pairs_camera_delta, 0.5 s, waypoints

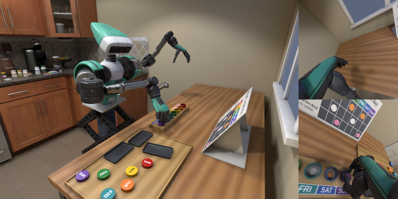R 70 121 901, -8 90 43, 59 39 -71, 6, tips 18 31 107, 18 61 109, 6 43 69, -10 41 61, -22 40 55. L 258 -308 1307, 1 94 34, -100 0 1, 96, tips 15 12 123, 21 -106 124, 4 -106 125, -13 -107 122, -28 -104 102. Base. Camera 464, 0 -94 -34

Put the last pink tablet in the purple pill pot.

R: position x=+0 y=+4 z=+1 rotation rx=+0.0 ry=+0.1 rz=-0.2 grip=+4 thumb thumb_x=+0 thumb_y=-3 thumb_z=+0 index index_x=+0 index_y=+3 index_z=+0 middle middle_x=+0 middle_y=+0 middle_z=+1 ring ring_x=+0 ring_y=+0 ring_z=+0 little little_x=+0 little_y=+0 little_z=+0 | L: position x=+0 y=+0 z=+0
